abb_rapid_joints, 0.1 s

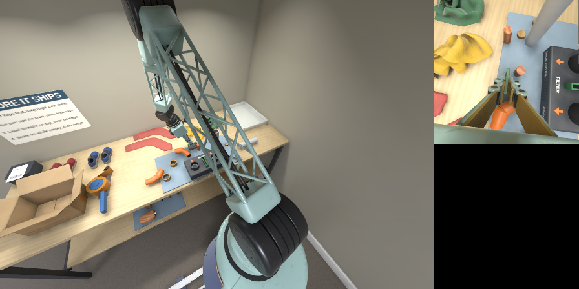R joints 8 52 109 -44 29 -43, 729 -216 67, -9 -33 -94, -97 25 0, 7. Torso joints 226. Base. Camera 39 156 856, 51 -47 -73, -68 -73 0
MoveAbsJ [8.3,52.3,108.8,-44.4,28.8,-42.7], vmax, fine, tool0;
g_MoveTo 7.5;
Set_torso [226.2];
Set_base [0.0,0.0,0.0];

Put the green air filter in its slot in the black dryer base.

MoveAbsJ [8.2,51.2,109.0,-43.3,29.5,-44.0], vmax, fine, tool0;
g_MoveTo 0.0;
